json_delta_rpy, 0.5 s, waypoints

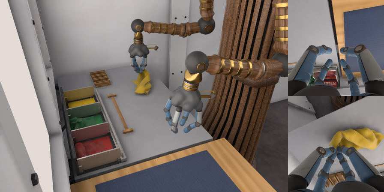R 403 -363 76, 0 0 -100, 91 41 0, 8, tips 0 -12 180, 15 1 181, 1 15 181, -9 -1 179. L 467 310 141, 17 -2 -98, -59 80 -12, 44, tips 0 32 178, 31 0 179, 0 -32 179, -32 0 179. Base. Camera 867 998 794, -29 -79 -54, -94 35 -2

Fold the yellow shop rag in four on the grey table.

{"right": {"position": {"x": 10.5, "y": 28.1, "z": 60.0}, "rotation": {"roll": 0.0, "pitch": 0.1, "yaw": 0.2}, "grip": 0.00, "thumb": {"thumb_x": 0.0, "thumb_y": 15.5, "thumb_z": -8.9}, "index": {"index_x": -24.6, "index_y": -0.5, "index_z": -14.0}, "middle": {"middle_x": -1.0, "middle_y": -21.9, "middle_z": -12.9}, "ring": {"ring_x": 17.9, "ring_y": 0.4, "ring_z": -11.1}}, "left": {"position": {"x": -0.1, "y": 0.1, "z": -0.1}, "thumb": {"thumb_x": 0.0, "thumb_y": 0.1, "thumb_z": 0.0}, "index": {"index_x": 0.1, "index_y": 0.0, "index_z": 0.0}, "middle": {"middle_x": 0.0, "middle_y": -0.1, "middle_z": 0.0}, "ring": {"ring_x": -0.5, "ring_y": 0.0, "ring_z": 0.2}}, "base": {"forward": -0.1, "left": -1.0, "turn_left": 0.0}}
